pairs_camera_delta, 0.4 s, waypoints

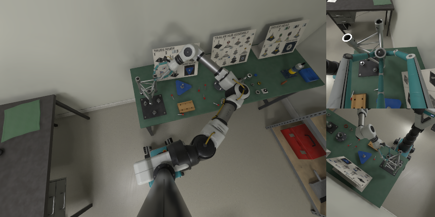R -50 -217 876, -69 35 63, 21 -74 64, 27, tips 0 -20 198, 19 10 199, -14 10 197. Base. Camera 1867, 0 -36 -93

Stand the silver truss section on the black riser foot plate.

position x=+12 y=+42 z=-3 rotation rx=-1.1 ry=-3.5 rz=-5.0 grip=+4 thumb thumb_x=+1 thumb_y=+34 thumb_z=-14 index index_x=-43 index_y=-28 index_z=-25 middle middle_x=+28 middle_y=-25 middle_z=-15 | base forward=+0 left=+0 turn_left=+0.0
